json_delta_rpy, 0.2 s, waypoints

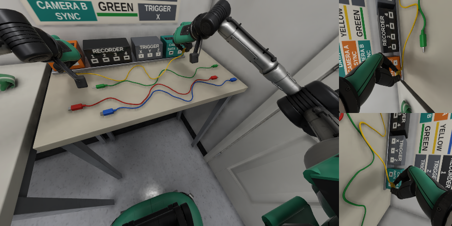R 702 -282 912, 51 -49 -70, 68 73 -1, 0, tips 15 37 124, 16 59 126, 7 44 64, -9 41 57, -22 41 52. L 669 188 881, 41 59 -70, -82 58 1, 0, tips 15 -36 124, 16 -58 126, 7 -44 65, -10 -41 58, -21 -40 53. Base. Camera 213 -28 1136, 56 -26 -79, -31 -95 10

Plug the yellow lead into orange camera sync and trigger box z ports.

{"right": {"position": {"x": -2.3, "y": 23.8, "z": -1.1}, "rotation": {"roll": 0.5, "pitch": 0.4, "yaw": 10.1}, "thumb": {"thumb_x": 1.5, "thumb_y": 13.8, "thumb_z": -4.7}, "index": {"index_x": 2.4, "index_y": -13.5, "index_z": -4.5}, "middle": {"middle_x": 0.0, "middle_y": 0.9, "middle_z": -0.7}, "ring": {"ring_x": -0.5, "ring_y": 0.5, "ring_z": -0.5}, "little": {"little_x": 0.3, "little_y": 0.0, "little_z": 0.1}}, "left": {"position": {"x": 0.4, "y": -4.7, "z": 0.9}, "rotation": {"roll": -0.2, "pitch": 0.0, "yaw": -9.8}, "thumb": {"thumb_x": 0.8, "thumb_y": -7.8, "thumb_z": -2.1}, "index": {"index_x": 1.4, "index_y": 8.0, "index_z": -2.6}, "middle": {"middle_x": 0.0, "middle_y": -1.0, "middle_z": -0.7}, "ring": {"ring_x": 0.0, "ring_y": -0.1, "ring_z": 0.0}, "little": {"little_x": 0.3, "little_y": 0.0, "little_z": -0.1}}, "base": {"forward": 0.1, "left": 0.0, "turn_left": 0.0}}
